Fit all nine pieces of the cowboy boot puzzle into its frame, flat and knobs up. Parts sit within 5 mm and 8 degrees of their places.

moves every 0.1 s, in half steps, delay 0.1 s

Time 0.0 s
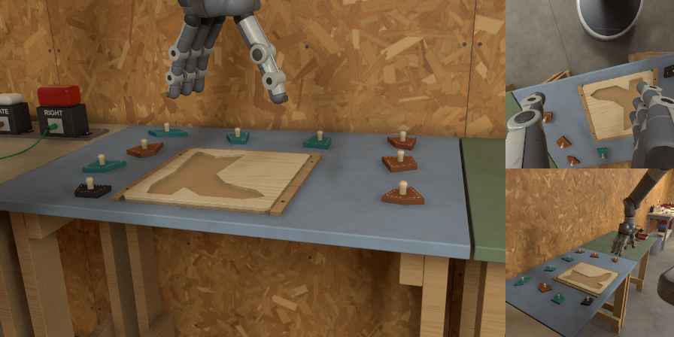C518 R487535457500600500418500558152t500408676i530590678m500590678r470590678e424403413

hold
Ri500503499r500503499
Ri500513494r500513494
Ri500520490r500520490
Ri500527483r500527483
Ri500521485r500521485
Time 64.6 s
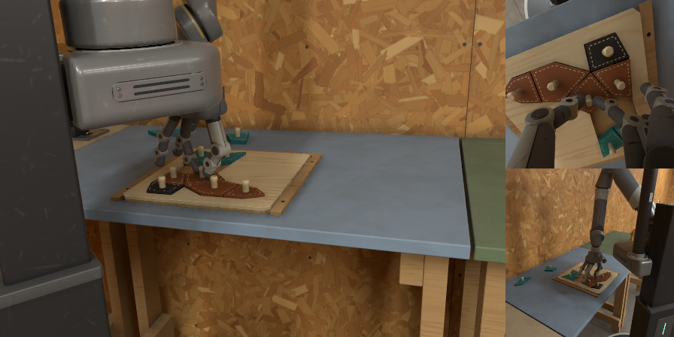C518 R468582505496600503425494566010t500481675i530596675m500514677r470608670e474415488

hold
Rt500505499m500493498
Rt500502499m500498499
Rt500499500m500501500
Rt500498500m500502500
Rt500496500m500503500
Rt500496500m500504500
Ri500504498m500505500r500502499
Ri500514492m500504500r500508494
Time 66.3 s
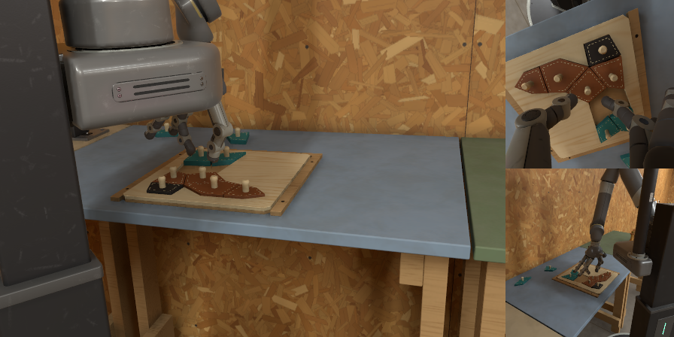C518 R469572507496600504425494566042t500466676i530625657m500531678r470620661e477408477

R520500606r500505496
R523500618i500503497
R523500622r500503497
R523500624r500501499
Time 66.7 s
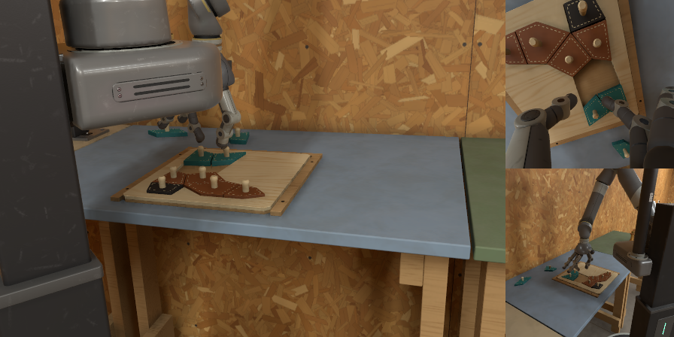C518 R473571528496600503425495566043t500466676i530621660m500532678r470624658e484414482

R523500624
R523500624
R523500624
R523500624
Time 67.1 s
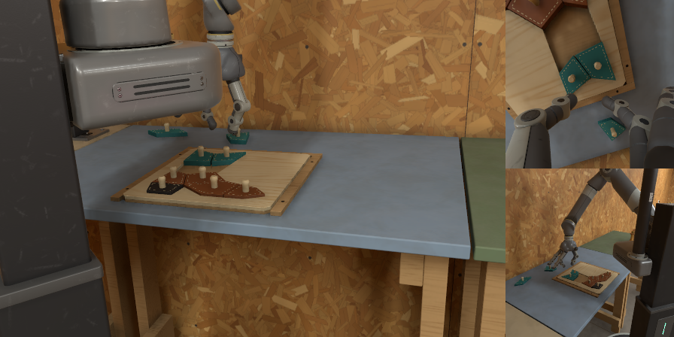C518 R477571552495600503425495566043t500466676i530622660m500532678r470625657e489425493

R523500622
R520504610504500500500
R518510594
R513512564
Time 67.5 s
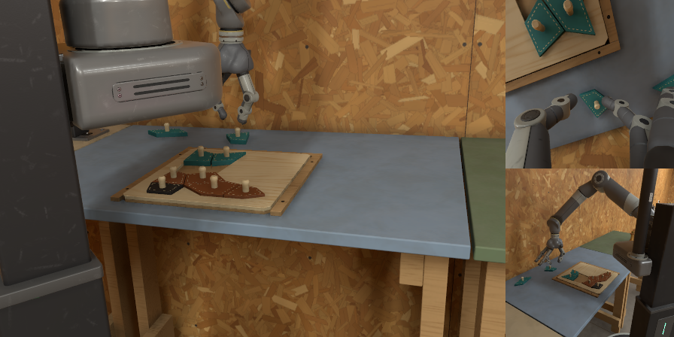C518 R482572582495600503425495566043t500466676i530622659m500532678r470625657e490439504

R507510532
R502504512
hold
hold
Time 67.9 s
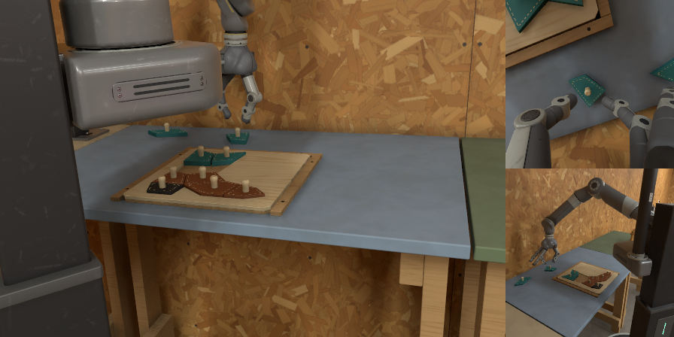C518 R484574591495600503425494566043t500466676i530622659m500532678r470625657e489447508

hold
R500510498t500508500i500503497m500492500
R500520498t500512500m500488500
R500530500t500512500m500487500
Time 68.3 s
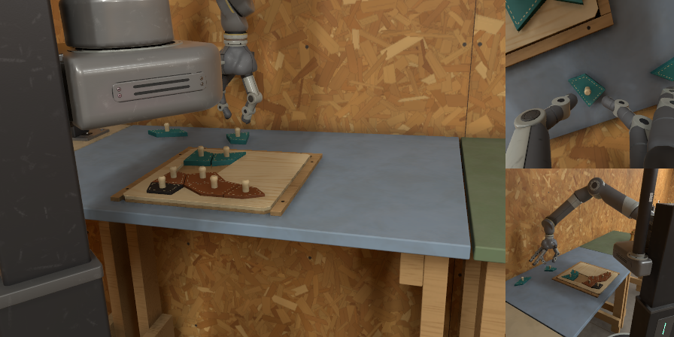C518 R484575591495600504425494566040t500467676i530622659m500531678r470625657e489447508

R502534500t500509500i500503497m500493500
R500530500t500504499i500502498m500494498r500498502
R500522500t500503500i500503497m500496500r500499500
R500514500t500502499m500497499
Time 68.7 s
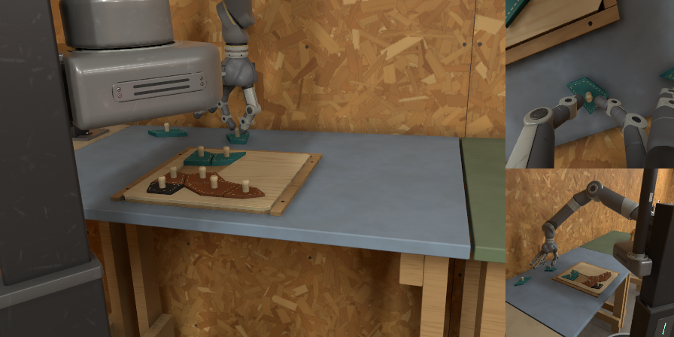C518 R484582591495600504425494566017t500479676i530621661m500518678r470625657e490451510

R500508498t500504498i500502498m500494498r500497502
Rt500501500i500504496m500499500r500502499
Rt500503500i500503497m500496499r500500501
Rt500505499i500500499m500491497r500494505
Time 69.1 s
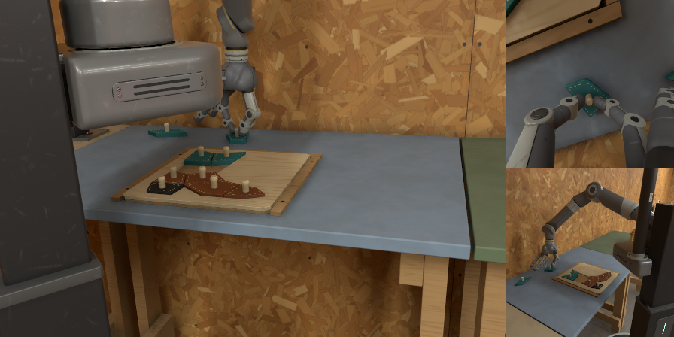C518 R484584591495600504425494566012t500480675i530619662m500516677r470623658e490453511

Rt500507498i500496503m500489496
R500498500i500494504r500492506
R500490500i500496503m500489496r500492506
R498478494500502500500t500507497i500498501r500492505
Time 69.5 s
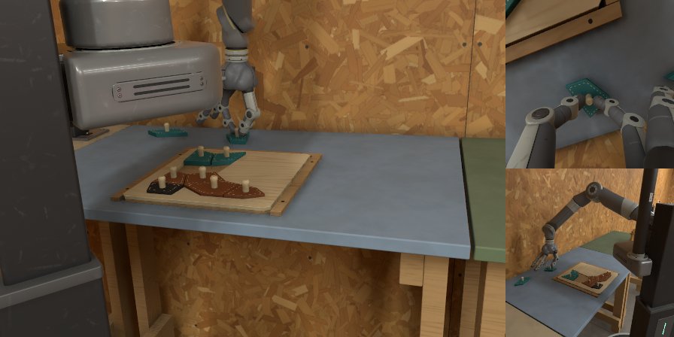C518 R484584591495600504425494566010t500481675i530611668m500515677r470617663e490453511

R492456478500504500500r500492505
R485440456500508500500i500501499r500492505
R474446429500514500500i500503498r500492505
R464466403500518500500r500492505
